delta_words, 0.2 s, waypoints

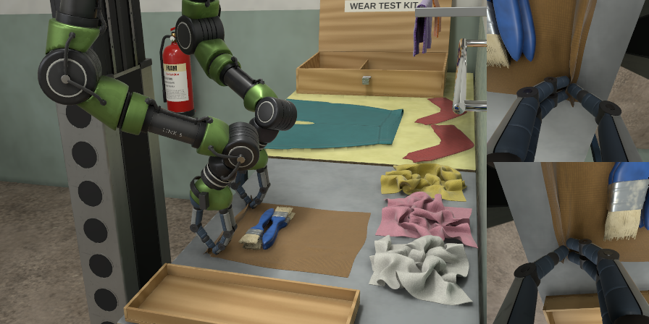R -89 588 1133, 0 100 0, 95 0 -32, 0, tips 0 -8 145, 12 6 147, -12 7 147. L -8 587 1359, 0 100 1, -95 0 33, 0, tips 0 8 146, 12 -6 147, -12 -5 147. Base. Camera 1405, -2 34 94, 100 5 0

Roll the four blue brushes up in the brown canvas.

R down 2 near 1 tipaway 0t500502500i500495500m500495500 L right 2 down 3 tipaway 0t500501500i500506500m500504500 B500500500
